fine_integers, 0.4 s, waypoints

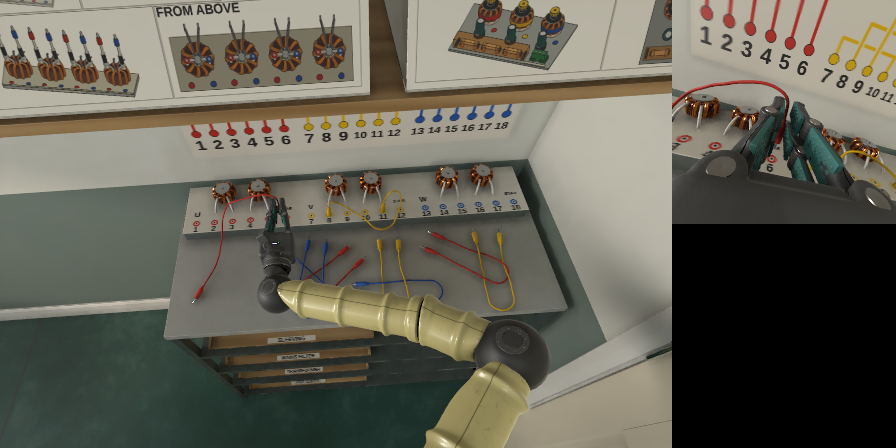R 843 47 134, 97 26 -1, 26 -97 1, 10. Base. Camera 301 -234 965, 53 13 -84, 20 -98 -3
84293,4727,13353,-20980,-2859,-20739,1043,0,0,0

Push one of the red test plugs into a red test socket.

86879,5166,10006,-20896,-2997,-20791,666,4,-1,-6
